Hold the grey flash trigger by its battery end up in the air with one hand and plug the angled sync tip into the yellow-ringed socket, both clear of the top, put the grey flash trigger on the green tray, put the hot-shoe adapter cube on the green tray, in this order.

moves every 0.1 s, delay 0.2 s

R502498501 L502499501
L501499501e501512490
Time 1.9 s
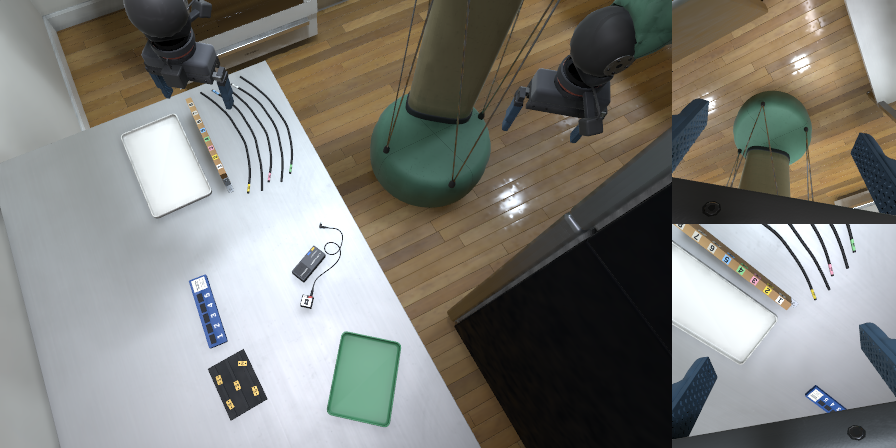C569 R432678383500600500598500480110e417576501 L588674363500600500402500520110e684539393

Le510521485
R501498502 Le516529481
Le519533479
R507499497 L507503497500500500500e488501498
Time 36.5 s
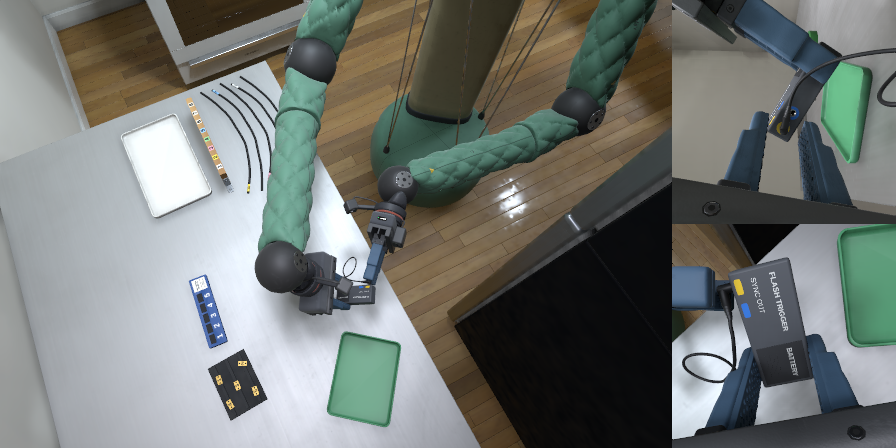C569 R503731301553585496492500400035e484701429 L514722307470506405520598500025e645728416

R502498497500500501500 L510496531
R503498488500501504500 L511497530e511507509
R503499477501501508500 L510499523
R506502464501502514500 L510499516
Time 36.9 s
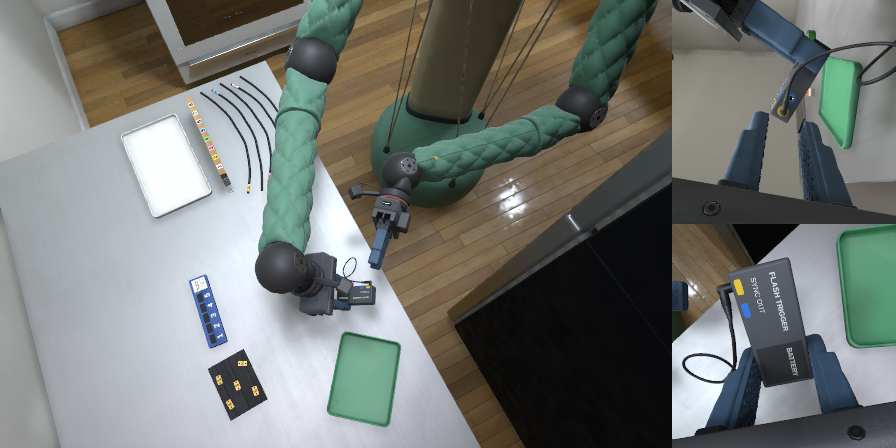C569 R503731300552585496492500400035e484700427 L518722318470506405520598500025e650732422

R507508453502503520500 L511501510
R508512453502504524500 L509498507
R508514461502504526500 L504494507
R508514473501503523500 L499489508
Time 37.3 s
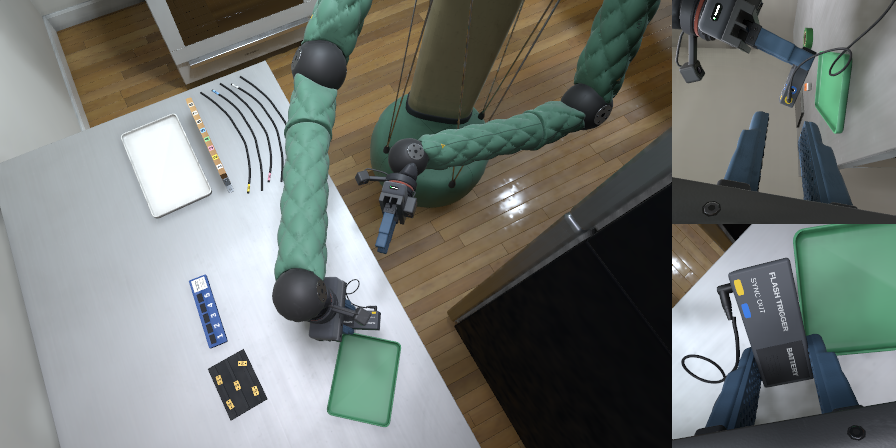C569 R506734283533594498489501401035e495684410 L521722323470506405520598500025e655734424

R506510486500502517500 L496488507
R504506495500502510500 L495491505
R501502501500501504500 L497495503
hold
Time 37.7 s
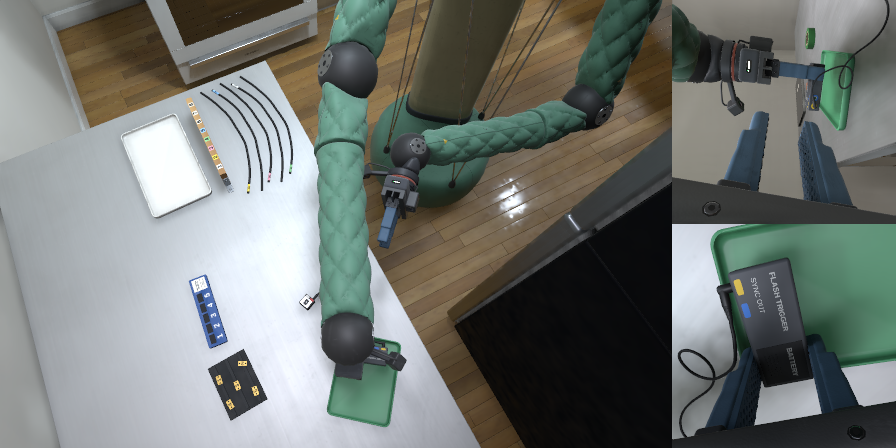C569 R508740273505600499485500401035e505675401 L521719326470506405520598500025e653734425

hold
hold
R500500502 L502498500
R496503502499501501500
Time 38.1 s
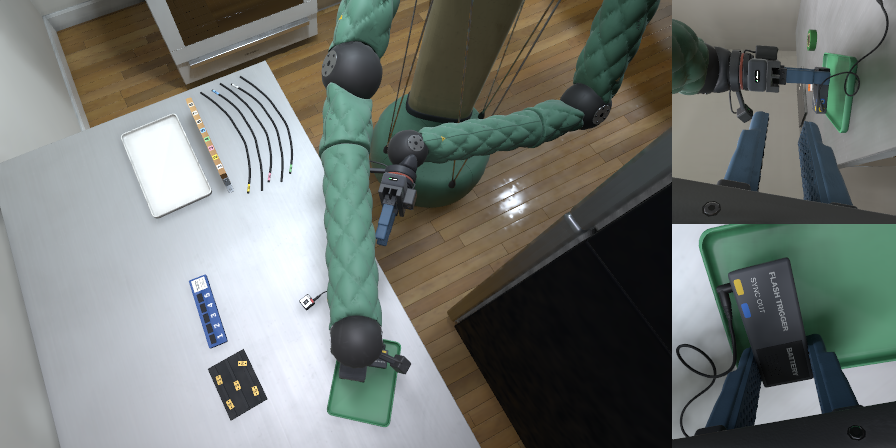C569 R508741272504600499485500401035e506675401 L520719326470506405520598500025e653734425

R493508502
R492511502500502501500
R495511502
R499509504 L502499501
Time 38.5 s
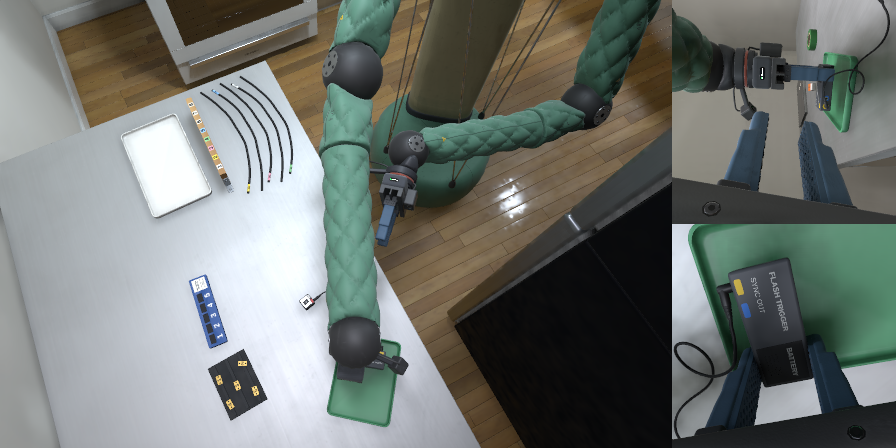C569 R506744272503600498484499401035e507674400 L520719326470506405520598500025e653734425

R501505504499500500500
R501501504
L501498501
hold
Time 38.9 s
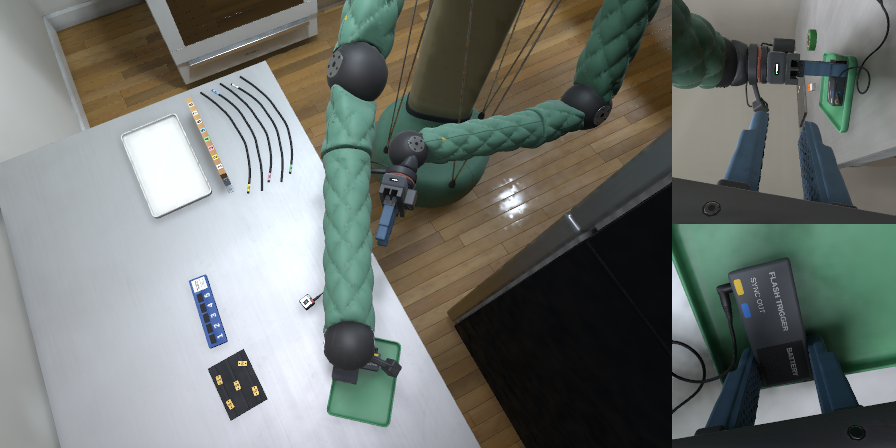C569 R504748272503600498483499402035e508673399 L520719326470506405520598500025e653734425

R502498504
hold
R502498504500500500512
hold
hold
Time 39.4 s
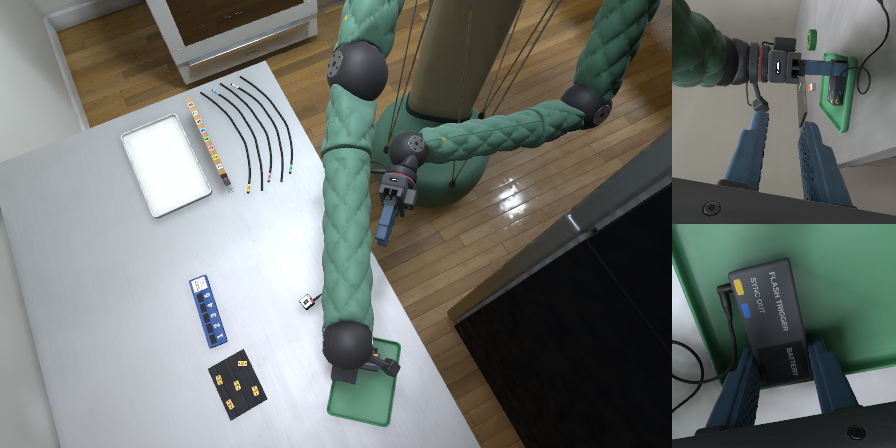C569 R504748272504600498482499402035e508673399 L520719326470506405520598500025e653734425

hold
R502496504
R502493504
R502490504
R501483503
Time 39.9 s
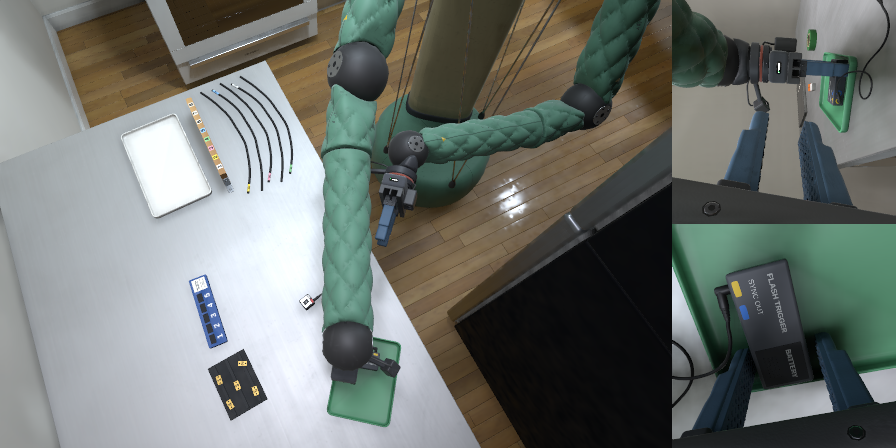C569 R504749272503600499482499402047e508673399 L520719326470506405520598500025e653734425

R500478503500499501500
R500475504500495501500e501483493
R499477506499489501500
R497482507499482502500
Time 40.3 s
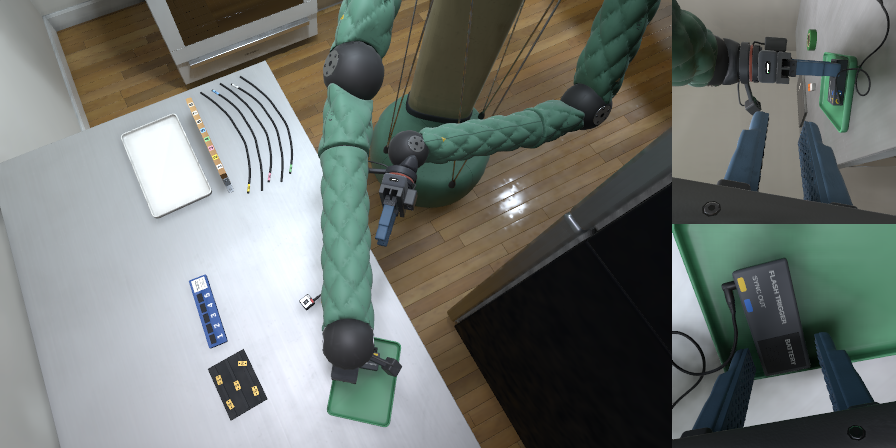C569 R504742272502600498484499401047e504674401 L520719326470506405520598500025e653734425

R496489508499475503500
R497494510500470504500
R495497511500466505500
R496497510499466505500
